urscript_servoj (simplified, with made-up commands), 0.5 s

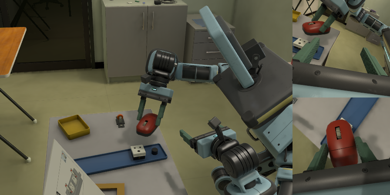R joints 133 10 -61 91 -101 91 22, 568 65 123, 29 42 -86, 84 -55 2, 60. L joints 75 43 12 128 -65 79 -8, 440 212 175, 22 -96 -18, -96 -25 12, 92. Torso joints 170. Camera 732 998 734, -14 -86 -48, -99 15 3
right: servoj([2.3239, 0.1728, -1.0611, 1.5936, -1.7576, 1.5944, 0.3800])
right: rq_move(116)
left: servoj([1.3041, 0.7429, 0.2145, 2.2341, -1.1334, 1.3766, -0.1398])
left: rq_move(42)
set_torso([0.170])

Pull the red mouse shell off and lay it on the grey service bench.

right: servoj([2.3323, 0.1263, -0.9892, 1.5364, -1.5826, 1.6214, 0.0432])
right: rq_move(139)
left: servoj([1.2606, 0.5903, 0.1255, 2.1692, -1.2031, 1.3298, -0.3722])
left: rq_move(53)
